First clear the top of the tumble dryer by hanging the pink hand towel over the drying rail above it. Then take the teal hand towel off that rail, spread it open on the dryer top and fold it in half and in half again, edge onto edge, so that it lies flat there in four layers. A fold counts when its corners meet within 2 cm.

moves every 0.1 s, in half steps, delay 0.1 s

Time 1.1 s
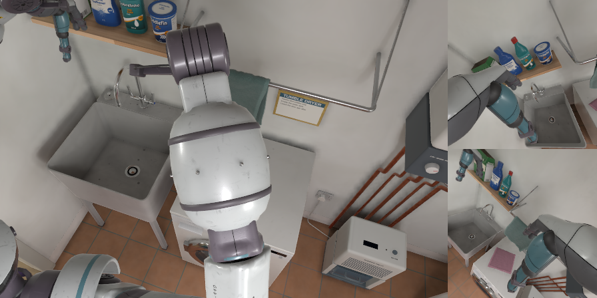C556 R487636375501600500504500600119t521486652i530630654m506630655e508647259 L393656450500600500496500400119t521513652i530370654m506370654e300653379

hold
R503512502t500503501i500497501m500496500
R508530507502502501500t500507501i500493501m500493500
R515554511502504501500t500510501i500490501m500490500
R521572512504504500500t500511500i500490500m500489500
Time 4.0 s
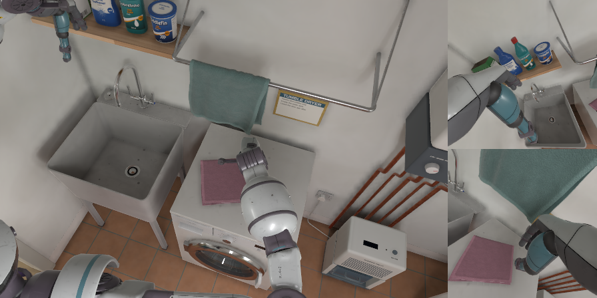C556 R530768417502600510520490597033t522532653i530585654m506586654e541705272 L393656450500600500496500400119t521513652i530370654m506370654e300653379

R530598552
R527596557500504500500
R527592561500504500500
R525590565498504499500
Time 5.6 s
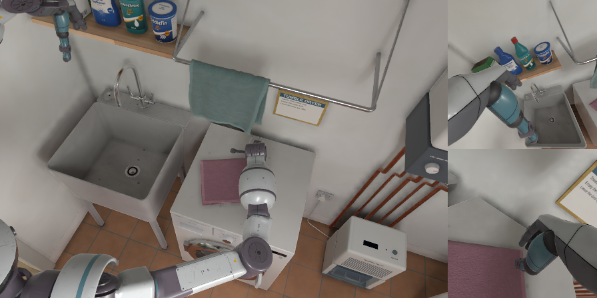C556 R546833466501600504530496595033t522531653i530585654m506586654e529771324 L393656450500600500496500400119t521513652i530370654m506370654e300653378

hold
R503498499500500500500
hold
R500500500
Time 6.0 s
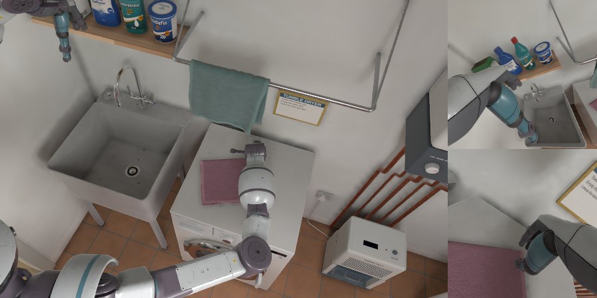C556 R546833466501600504530496595033t522531653i530585654m506586654e529772325 L393656450500600500496500400119t521513652i530370654m506370654e300653379

R500512500
R499532497
R499552497
R499562497
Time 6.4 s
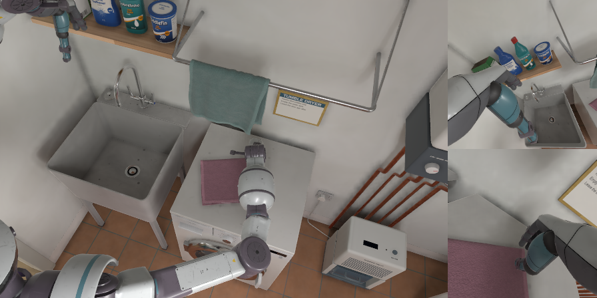C556 R546838466501600504530496595033t522531653i530585654m506586654e528773325 L393656450500600500496500400119t521513652i530370654m506370654e300653379

R498558499
R501546498
R500524500
R499510497
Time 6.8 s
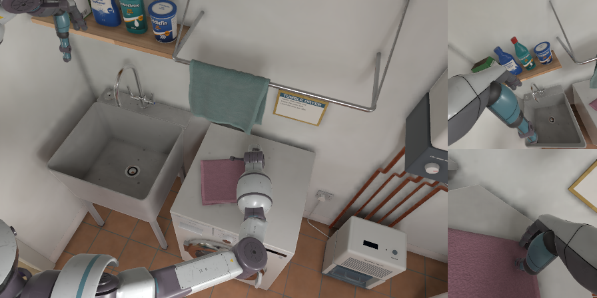C556 R546848466501600504530496595033t522531653i530585654m506585654e526778326 L393656450500600500496500400119t521513652i530370654m506370654e300653379

R499508497t499499501
Rt500501500i500499500
Rt500503500i500498500m500499500
R500510500t501510498i500493499m500496499
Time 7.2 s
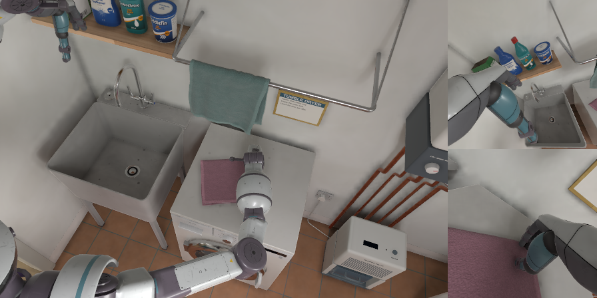C556 R546848465501600504530496595032t522532653i530584654m506586654e526778326 L393656450500600500496500400119t521513652i530370654m506370654e300653379

R500516500t501519495i500488497m500493498
R500518500t502523493i500486496m500492498
Ri500489497m500493499
Rt501510497i500492498
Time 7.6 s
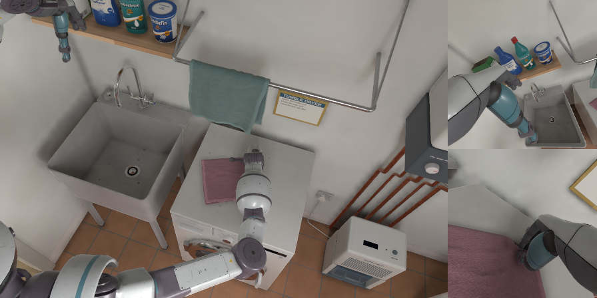C556 R546849465501600504530495595005t523550648i530574652m506577652e526779326 L393656450500600500496500400119t521513652i530370654m506370654e300653379

Rt501509498i500492498m500497500
Ri500491498m500497500
Rt501511497i500490497m500496500
Rt501511496i499489496m500495499
Rt501512496i499488496m500495499
hold
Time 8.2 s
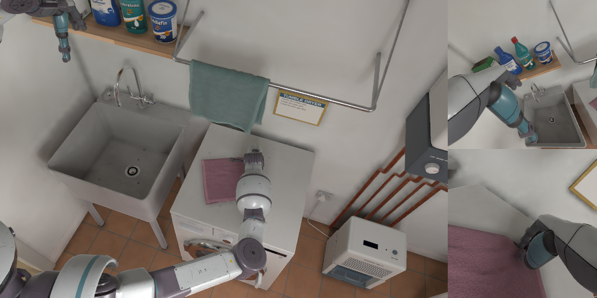C556 R546849466501600505530495595001t523551649i530573653m506573652e526779326 L393656450500600500496500400119t521513652i530370654m506370654e300653379

hold
Rt502513495i500487496m500496499
hold
Rt502514495
Ri500487495m501496499
R500506496m501495499
R500496488t501515495
R498478478500502500500i499486495
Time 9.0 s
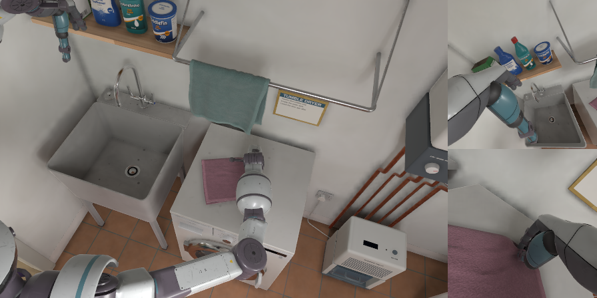C556 R546849465501600505530495595000t523551650i530572653m506571653e526778326 L393656450500600500496500400119t521513652i530370654m506370654e300653379

R500454468500504500500
R499430458500504500500t501516494i499485495m500494498
R497418448500504500500e540440447
R496410442499506502500i499484495e540430442
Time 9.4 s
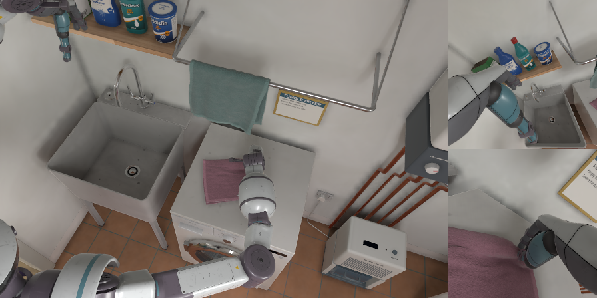C556 R545838458502600505533494594000t523551651i530572654m506571653e531773318 L394655450500600500496500400119t521513652i530370654m506370654e300653379

R497408441499506502500t502517493i499484494e538426441
R498408443499506502500m500494497
R499410442499506502500t502518493
R497416448499506502500i500484494
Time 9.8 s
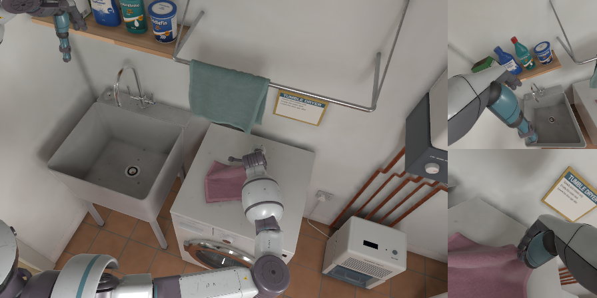C556 R545819446502600505537494593000t522551651i529571654m506570653e539758305 L393656450500600500496500400119t521513652i530370654m506370654e300653379

R498426455m500494498
R499454469497502501500
R500480488
Rt502519493
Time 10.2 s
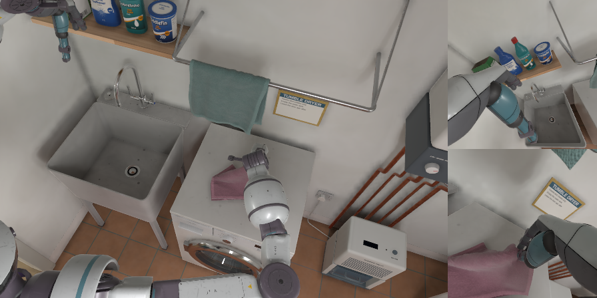C556 R544806438503600505539494592000t522551651i530571654m506570653e543744296 L393655449500600500496500400119t521514652i530370654m506370654e300653379

R501502503m501494498
hold
Ri499483493m501493497
hold
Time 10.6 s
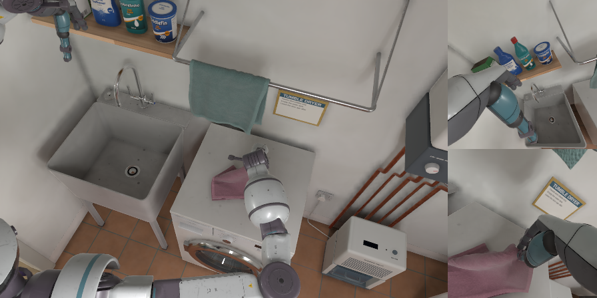C556 R544806438502600505539495592000t523551651i530572655m506570654e543744296 L394656450500600500496500400119t521513652i530370654m506370654e300653379

R498498499
hold
hold
hold
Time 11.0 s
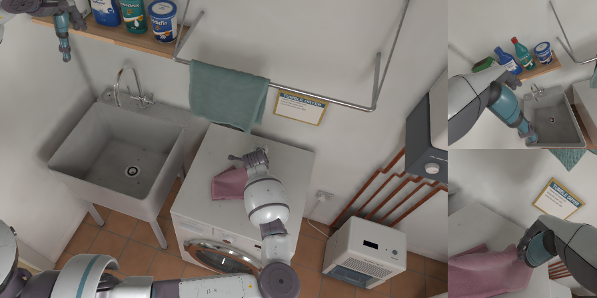C556 R544805438502600505539495592000t523551651i530572655m506570654e543744296 L393656450500600500496500400119t521513652i530370654m506370654e300653379

hold
hold
hold
hold
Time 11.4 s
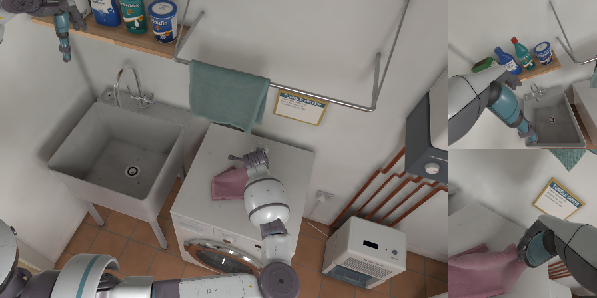C556 R544805438502600505539495592000t523551651i530572655m506570654e543744296 L393655450500600500496500400119t521513652i530370654m506370654e300653379

hold
hold
hold
hold
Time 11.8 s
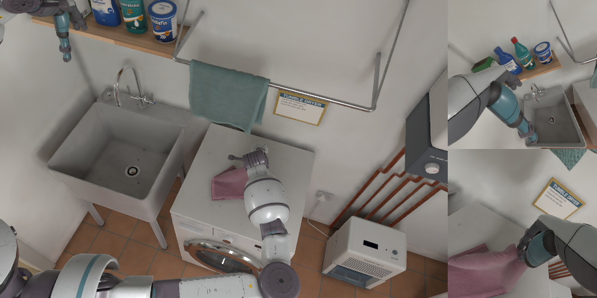C556 R544806438502600505539495592000t523551651i530572655m506570654e543744296 L393656450500600500496500400119t521513652i530370654m506370654e300653379

hold
hold
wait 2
R506486494
R511468488502500501500
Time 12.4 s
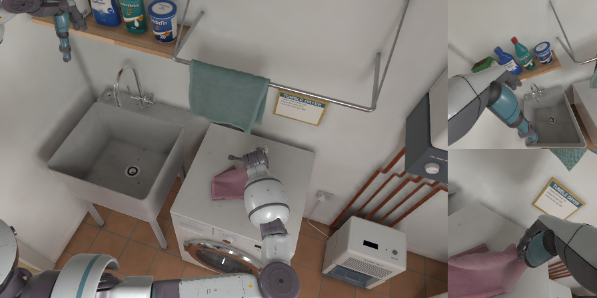C556 R544805438502600505539495592000t523551651i530572655m506570654e543744296 L393656450500600500496500400119t521513652i530370654m506370654e300653379

R518446480
R524434474503500499500
R529418468
R533406466
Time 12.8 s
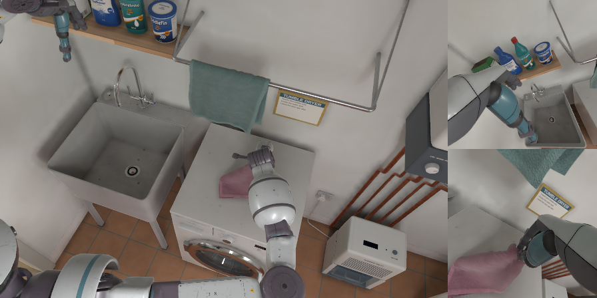C556 R548794433503600506539493592000t523551651i530572655m506570654e544736292 L393656450500600500496500400119t521513652i530370654m506370654e300653379

R536398465500500500500
R536398465503500499500
R535400462
R535398462e494452462
